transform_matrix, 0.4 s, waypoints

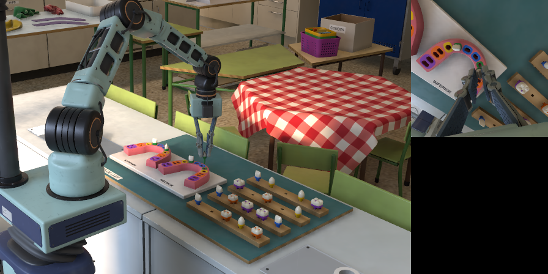R 580 147 117, 0 0 -100, 83 -56 0, 11. Base. Camera -650 -1184 882, 63 68 -37, 74 -67 2
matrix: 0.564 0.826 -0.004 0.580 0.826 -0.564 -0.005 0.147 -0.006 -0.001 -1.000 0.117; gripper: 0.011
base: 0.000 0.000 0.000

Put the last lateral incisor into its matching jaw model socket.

matrix: 0.564 0.826 -0.002 0.580 0.826 -0.564 -0.005 0.146 -0.005 0.001 -1.000 0.090; gripper: 0.007
